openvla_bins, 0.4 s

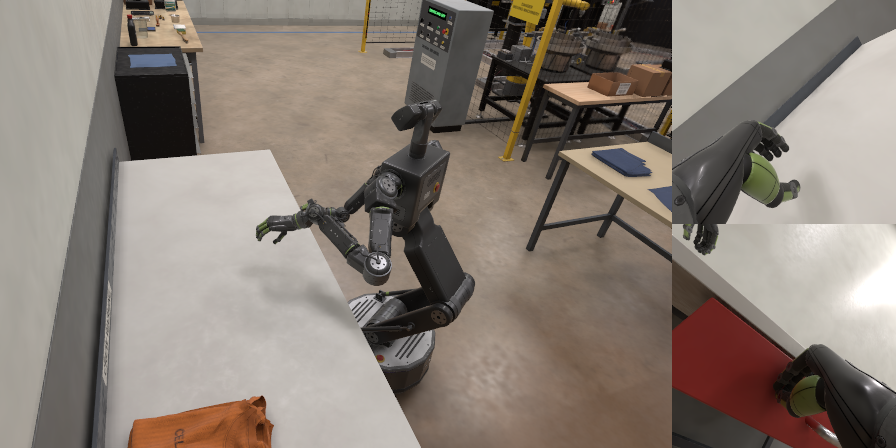R -177 -26 2205, -90 43 3, -35 -69 -63, 0, tips 13 41 123, 22 49 125, 4 50 125, -12 50 122, -27 53 109. L -252 51 1693, -49 70 52, 87 41 27, 43, tips 15 -18 124, 21 -76 125, 4 -76 125, -12 -76 121, -28 -79 109. Base. Camera 2001, 8 -81 -58

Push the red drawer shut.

126 129 127 128 128 128 0 128 128 128 128 128 128 128 128 128 128 128 128 128 128 128 128 128 128 128 128 128 116 128 128 128 128 128 128 128 128 128 128 128 128 128 128 128 128 128 128
